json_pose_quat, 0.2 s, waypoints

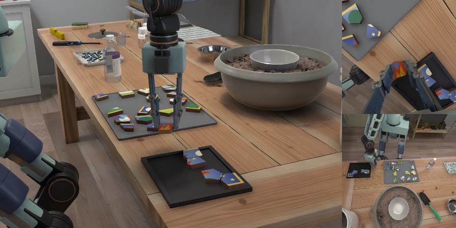R 456 -109 77, 0 0 -100, 97 -23 0, 34. Base. Camera 359 -1178 510, 9 93 -37, 99 -11 -3
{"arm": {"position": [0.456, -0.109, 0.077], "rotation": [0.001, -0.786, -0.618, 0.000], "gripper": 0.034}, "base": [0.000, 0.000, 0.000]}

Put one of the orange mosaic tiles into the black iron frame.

{"arm": {"position": [0.481, -0.152, 0.077], "rotation": [-0.005, -0.870, -0.493, 0.002], "gripper": 0.026}}
